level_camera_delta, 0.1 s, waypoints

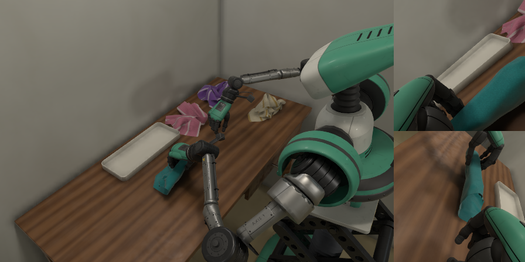R 73 847 1057, 1 100 1, -72 1 -69, 12, tips 15 28 124, 15 65 125, 6 44 74, -10 40 66, -22 39 59. L -93 834 853, -19 97 16, 71 25 -66, 27, tips 19 -18 125, 19 -61 127, 5 -58 127, -13 -54 122, -28 -50 109. Base. Camera 1708, -2 62 78, 100 4 0

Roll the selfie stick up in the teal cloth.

R500500500499500499501t500500500i500501500m500500500r500500500l500500499 L544548468499500499485t499463489i501519492m500512495r501504498l500500500 B500500500
